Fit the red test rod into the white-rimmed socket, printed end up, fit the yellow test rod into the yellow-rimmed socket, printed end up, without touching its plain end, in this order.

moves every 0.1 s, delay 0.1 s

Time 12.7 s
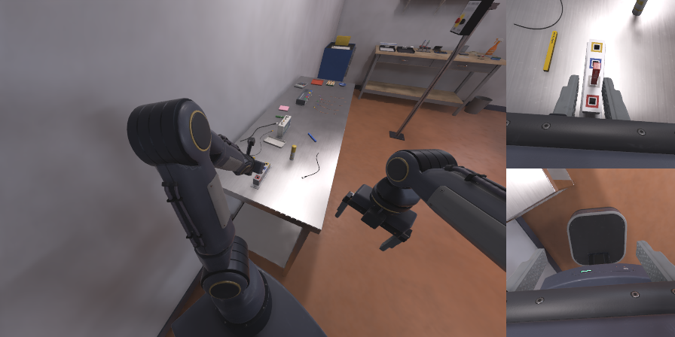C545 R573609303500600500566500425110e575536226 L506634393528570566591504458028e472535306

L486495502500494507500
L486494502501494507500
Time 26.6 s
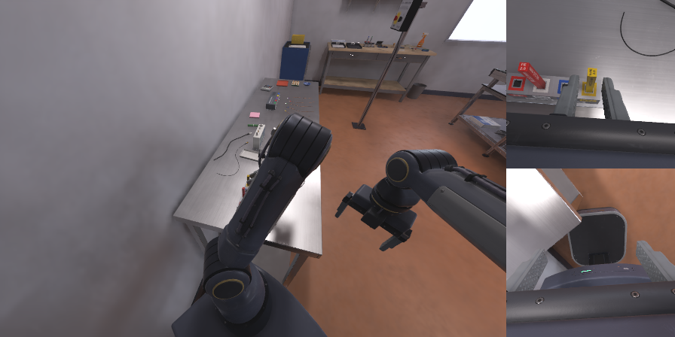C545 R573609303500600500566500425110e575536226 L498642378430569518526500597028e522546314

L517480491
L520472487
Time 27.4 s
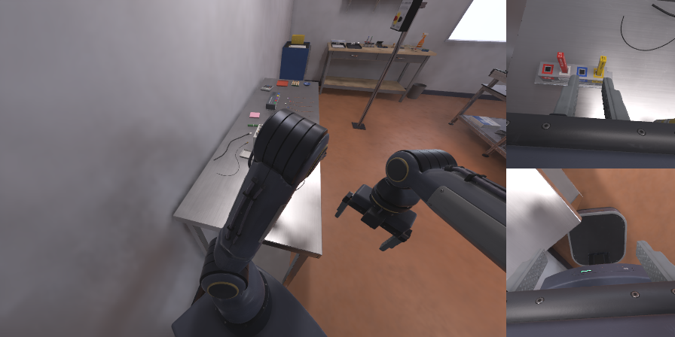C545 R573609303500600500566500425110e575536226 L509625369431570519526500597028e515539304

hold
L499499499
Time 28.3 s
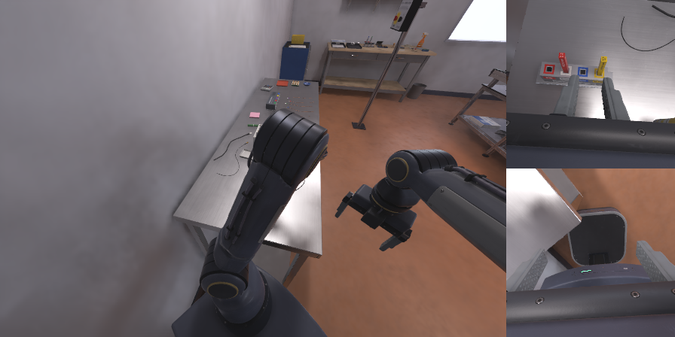C545 R573609303500600500566500425110e575536226 L509625369431570518526500597028e515539304

done
